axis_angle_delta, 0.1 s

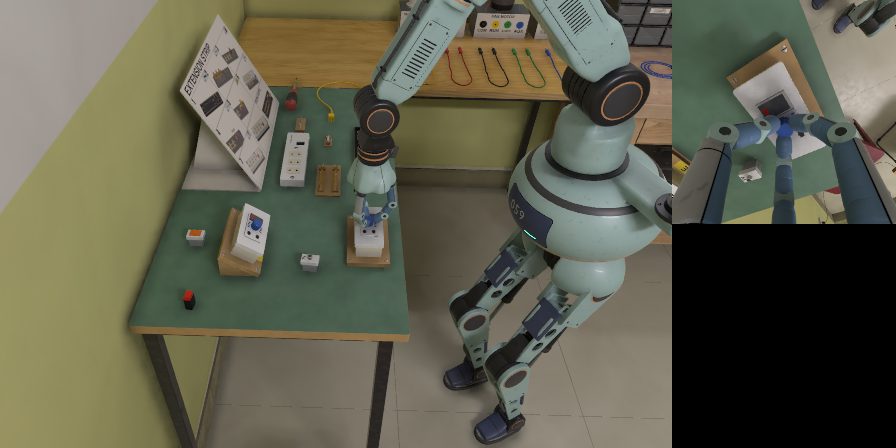R 424 -61 873, -1 0 -100, -16 99 0, 13, tips 0 -13 146, 13 7 146, -13 8 146. Base. Camera 797 735 1628, -26 -70 -66, -94 34 2

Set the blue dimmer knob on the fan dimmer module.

position: 0.0 0.0 0.0; gripper: 0.0; thumb: 0.0 0.1 0.0; index: -0.2 -0.1 -0.1; middle: 0.2 -0.1 -0.1
base: 0.0 0.0 0.0
